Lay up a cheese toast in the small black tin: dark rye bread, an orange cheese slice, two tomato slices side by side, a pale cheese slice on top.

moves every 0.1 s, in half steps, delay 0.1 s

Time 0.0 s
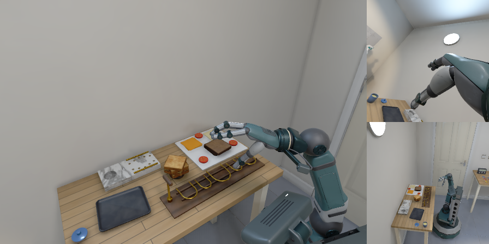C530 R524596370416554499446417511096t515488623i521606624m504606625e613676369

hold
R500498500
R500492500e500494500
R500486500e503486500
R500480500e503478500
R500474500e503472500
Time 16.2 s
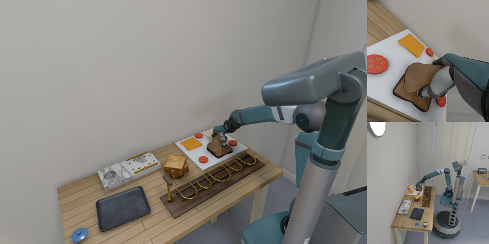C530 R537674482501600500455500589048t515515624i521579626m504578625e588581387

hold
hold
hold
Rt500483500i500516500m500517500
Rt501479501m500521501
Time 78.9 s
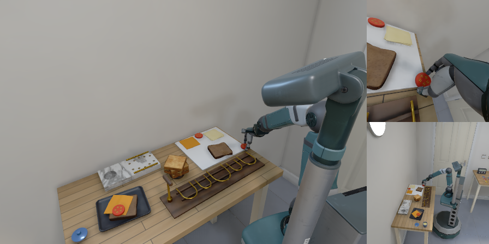C530 R574679485482598501510500599026t515518624i515576625m506543572e594580382

Rt500494500i500505500m500500502
hold
Rt500498500
hold
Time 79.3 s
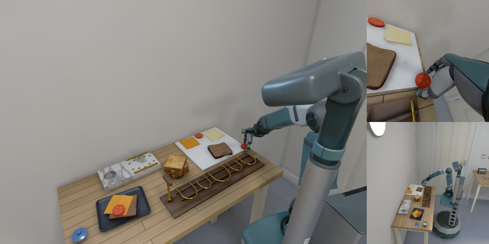C530 R574679486482598501510500599036t515512624i515582626m506543574e594580382

hold
R500504500
R500508500503500500500
hold
R500502500500500500500
hold
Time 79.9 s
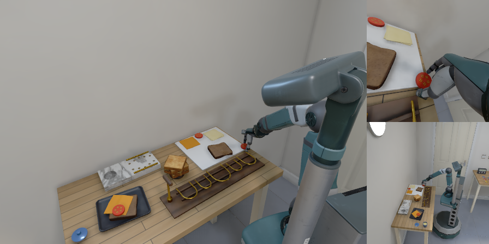C530 R574680486482598503510499599035t515513624i515582626m506543574e594580382

hold
Rt500510500i500489500
Rt500502500i500499500
Rt500503500i500499500m500500499
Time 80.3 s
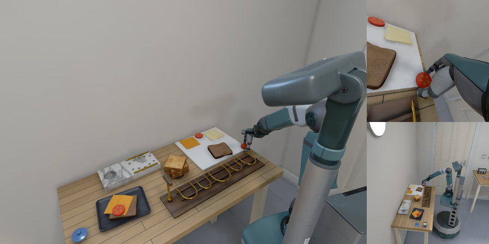C530 R574680486482598502510500599028t515517625i515577626m506543574e594580383

Rt500504499i500498499m500500498
Rt500504500
hold
R500494500m500500499
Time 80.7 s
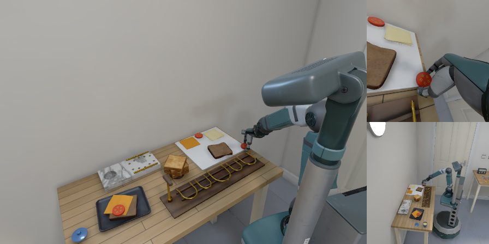C530 R574680486482598502510500599028t515517625i515577625m506543572e594580383

R499482499
R489470501500498500500
R473462503500494500500
R453460504500490500500
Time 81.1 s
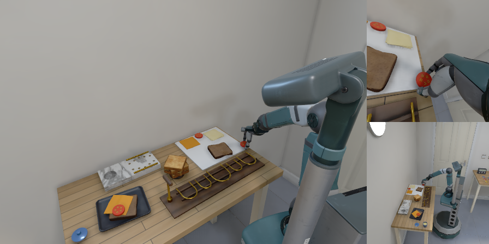C530 R571674486481598502508500600028t515518625i515577625m506543571e594580380

R434456505500484500500
R416458500500480500500
R402464496500478500500
R393472493500478500500
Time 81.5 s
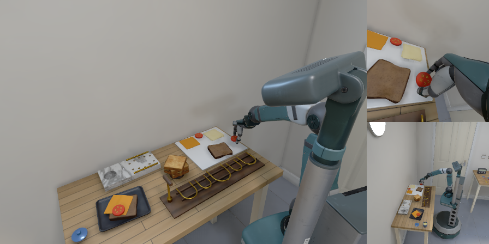C530 R557666486482598500497500600028t515518625i515577625m506543571e593580380

R390476491499478501500
R390478488500478500500
R390480485501478501500
R391484478501478501500
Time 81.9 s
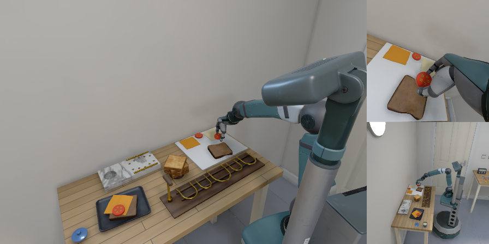C530 R532660484482598496478500597027t515518625i515577625m506543571e589581384

R391486469500478500500
R392490462499478501500
R396494458500478503500
R397494453501478501500
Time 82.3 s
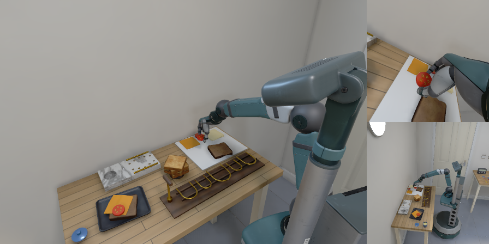C530 R512658478483598493464500593027t515518625i515577625m506543571e585582386

R398494452500478500500
R400496450499480501500
R399496448499480501500
R402496445501480501500
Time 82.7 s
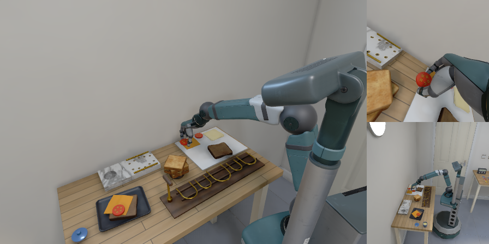C530 R491657468484598491449500586027t515518625i515577625m506543571e578583389

R406498440501480501500
R410500433499480501500
R415500427499480501500
R418502424500480500500
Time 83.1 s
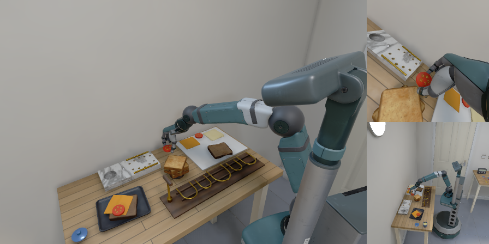C530 R472657455486598488436500577027t515518625i515577625m506543571e570586390

R421502421500480500500
R421502421499480501500
R422504419500482503500
R426508418500482503500
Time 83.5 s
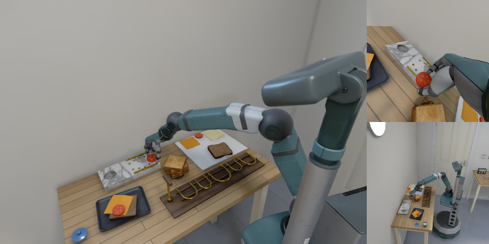C530 R453657437488598486424500566027t515518625i515577625m506543571e560589388

R430514416500482500500
R436522413500482500500
R441528410499482501500
R447528412499484501500
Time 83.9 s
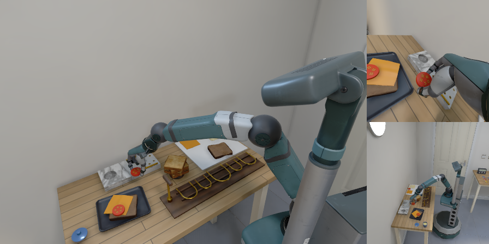C530 R440661421490598485417500556027t515518625i515577625m506543571e554592386

R452528419499486501500
R460524434499488501500
R472514453500492500500
R486508471500494500500
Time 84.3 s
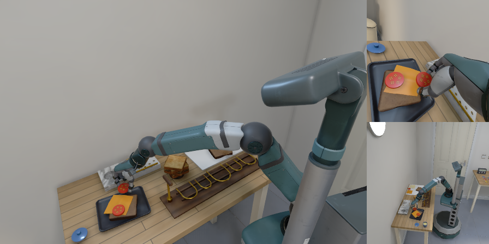C530 R430667405491598484412500547027t515518625i515577625m506543571e546597382

R492504482
R495504490
hold
hold
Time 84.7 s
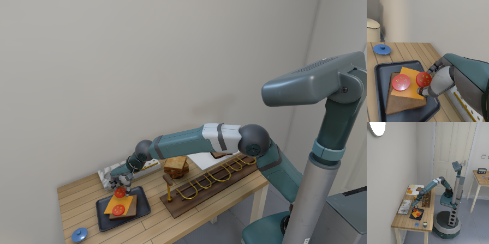C530 R429668403491598483411500545027t515518625i515577625m506543571e545597382

hold
R504514498
R506528500
R504530498
R503526500
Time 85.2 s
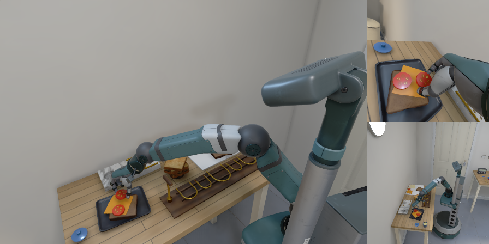C530 R429672402491598483411500546027t515518625i515577625m506543571e544598382

R501518501
R501514501501498499500
R500508500
R500502500500500500500
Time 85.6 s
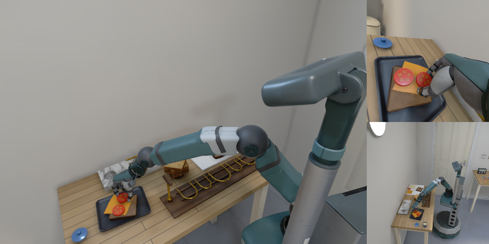C530 R430676402492598484411500545027t515518625i515577625m506543571e544598382

hold
hold
R500500500i500499500
Rt500498500i500502500m500500501
Rt500494500i500506500m500500502
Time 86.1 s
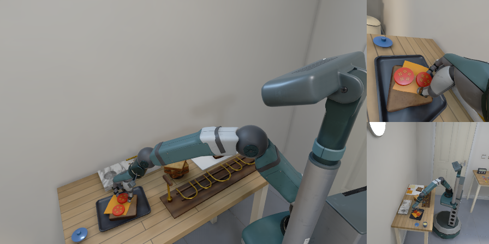C530 R430676402492598484411500545027t515518625i515577625m506543571e544598382

Rt500492500i500506500m500500503
hold
hold
hold
